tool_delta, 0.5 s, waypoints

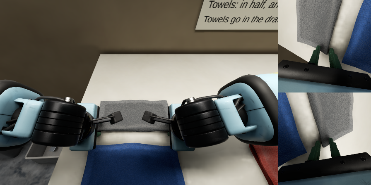R 104 389 215, -1 90 44, 0 -44 90, 27. L -136 389 215, 0 89 45, -1 45 -89, 27. Base. Head 0 46. Camera 1217, 0 72 70, 100 0 0

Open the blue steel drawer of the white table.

R498507470507500500509 L498493470492500500508 B500500500
